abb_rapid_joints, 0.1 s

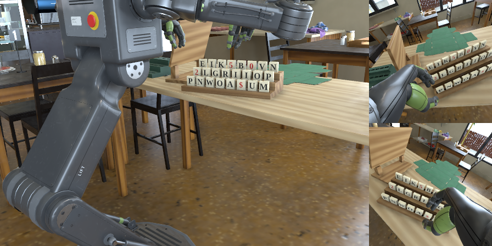R joints 68 52 -61 119 -115 70 -121, 471 -121 982, -7 33 -94, 98 19 -1, 30, tips 15 24 124, 24 69 126, 6 69 125, -10 40 66, -21 39 60. L joints 58 44 -52 135 45 -96 89, 427 110 980, 6 -33 -94, -98 -19 1, 30, tips 15 -24 124, 23 -69 125, 7 -69 125, -10 -40 66, -21 -39 60. Torso joints 393. Base. Camera -625 -878 1127, 70 64 -32, 67 -74 -4
T_ROB_R: MoveAbsJ [68.1,52.4,-60.9,119.5,-115.3,69.8,-120.6], vmax, fine, tool0;
T_ROB_R: g_MoveTo 29.8;
T_ROB_R: Set_thumb [15.0,24.3,124.2];
T_ROB_R: Set_index [23.6,69.2,125.7];
T_ROB_R: Set_middle [5.9,69.0,125.5];
T_ROB_R: Set_ring [-10.1,40.1,66.4];
T_ROB_R: Set_little [-21.4,39.0,59.7];
T_ROB_L: MoveAbsJ [58.2,44.0,-52.1,134.8,45.3,-96.3,88.6], vmax, fine, tool0;
T_ROB_L: g_MoveTo 29.5;
T_ROB_L: Set_thumb [14.7,-24.3,124.4];
T_ROB_L: Set_index [23.3,-68.9,124.9];
T_ROB_L: Set_middle [6.7,-68.8,124.9];
T_ROB_L: Set_ring [-10.1,-40.3,65.9];
T_ROB_L: Set_little [-21.4,-39.1,59.6];
Set_torso [392.8];
Set_base [0.0,0.0,0.0];

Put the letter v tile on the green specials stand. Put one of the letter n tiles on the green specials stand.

T_ROB_R: MoveAbsJ [68.6,50.9,-61.0,114.9,-114.4,68.9,-123.8], vmax, fine, tool0;
T_ROB_R: g_MoveTo 29.7;
T_ROB_R: Set_thumb [15.2,24.2,124.2];
T_ROB_R: Set_index [23.6,69.4,125.7];
T_ROB_R: Set_middle [5.9,68.4,125.4];
T_ROB_R: Set_ring [-10.2,40.2,66.0];
T_ROB_R: Set_little [-21.1,39.3,59.6];
T_ROB_L: MoveAbsJ [58.9,41.7,-53.1,132.0,44.2,-96.1,87.9], vmax, fine, tool0;
T_ROB_L: Set_thumb [14.7,-24.5,123.7];
T_ROB_L: Set_index [23.3,-69.1,125.0];
T_ROB_L: Set_middle [6.8,-69.0,125.0];
T_ROB_L: Set_little [-21.1,-39.1,59.7];
